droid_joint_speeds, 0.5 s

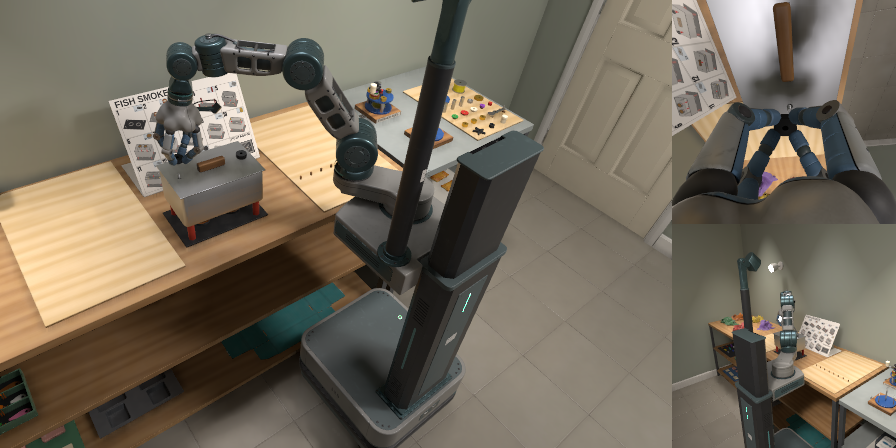R joints -35 -14 27 72 -16 72 -61, 472 485 251, 3 16 -99, -59 80 11, 24, tips 0 -19 157, 22 0 157, 0 23 157, -21 0 158. Torso joints 593. Base. Camera -599 907 1063, 53 -51 -68, -63 -77 9

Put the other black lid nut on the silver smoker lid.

[-0.02, 0.00, 0.02, -0.03, 0.00, 0.00, 0.02, 0.95, 0.000, 0.000, 0.000, 0.000, 0.000, 0.000, 0.000, 0.000, 0.000, 0.000, 0.000, 0.000, 0.000, 0.000, 0.000, 0.000]
